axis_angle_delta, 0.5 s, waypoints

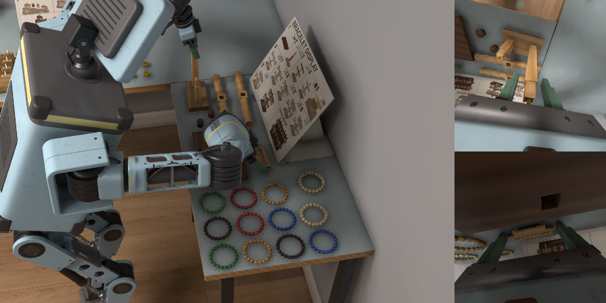R 591 -27 16, 56 -4 -83, 7 100 0, 100. L 485 354 184, 25 -3 -97, 15 99 0, 46. Base. Camera 92 -1253 1481, 21 64 -74, 96 -29 1

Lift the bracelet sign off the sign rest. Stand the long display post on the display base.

right position: 0.0 0.0 0.0
left position: 0.0 0.0 -1.6; rotation: -0.31 -0.70 0.64 0.1
base: 0.0 0.0 0.0
